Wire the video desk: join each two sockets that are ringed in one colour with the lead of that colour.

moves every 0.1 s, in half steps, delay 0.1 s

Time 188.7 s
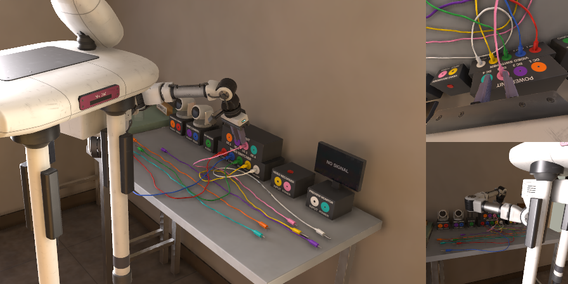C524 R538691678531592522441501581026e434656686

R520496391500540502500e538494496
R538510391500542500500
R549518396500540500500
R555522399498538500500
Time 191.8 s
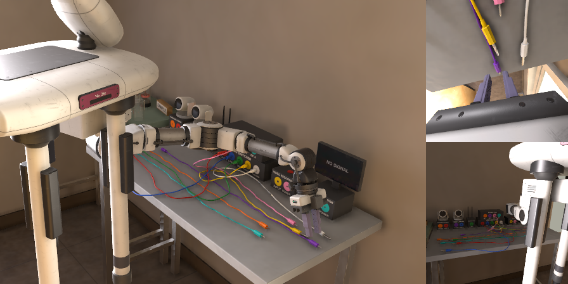C524 R591718564523592469581500559026e507671639

R504530500500492500500
R504536500500492500500
R504530500
R502518500
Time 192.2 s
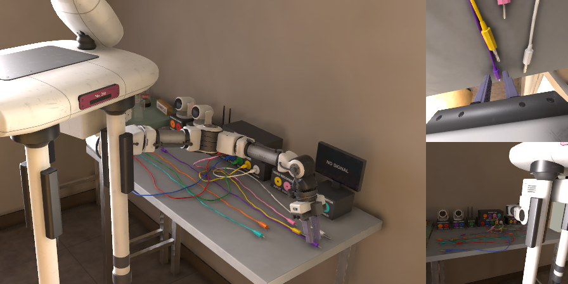C524 R592725565524592470577500563026e507675638

hold
hold
R500500500500500500474
hold
hold
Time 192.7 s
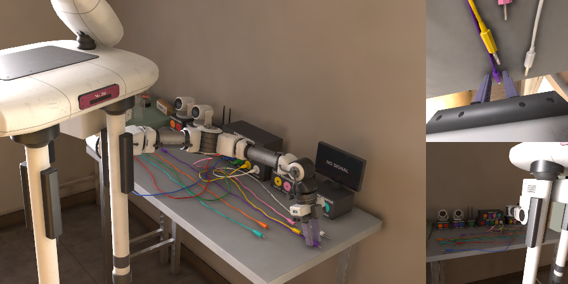C524 R592726564524592470577500563026e507676638

hold
hold
hold
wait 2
R500482500500494500500
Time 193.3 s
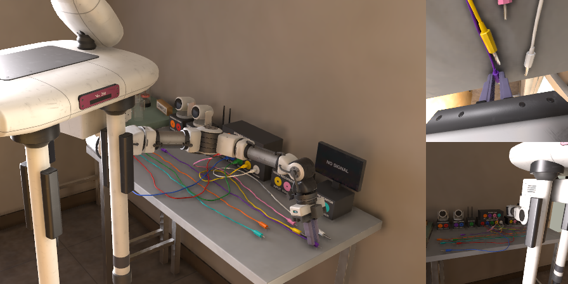C524 R592726564524592471577500563012e507676638

R498462502500488500500e499472508
R490440515500482500500
R479426528500476500500
R465424548500472500500
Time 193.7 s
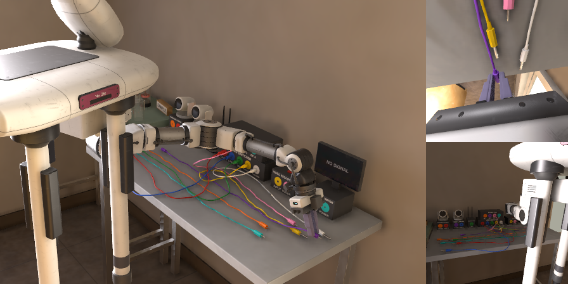C524 R591717567527592473570500571012e506671640

R453430564500470500500
R446438572500470500500
R442442577500470502500
R440446577500470502500e443456563
